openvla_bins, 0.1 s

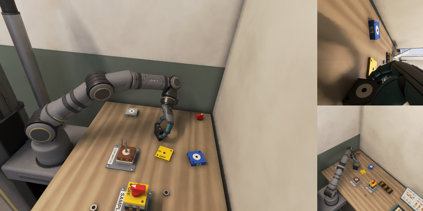R 4 110 773, -57 78 27, 39 54 -74, 50, tips 13 9 105, 18 71 106, 3 72 105. Base. Camera 1402, 6 -82 -57

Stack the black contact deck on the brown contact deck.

133 122 121 131 128 120 111 128 128 128 128 128 128 128 128 128 128 128 128
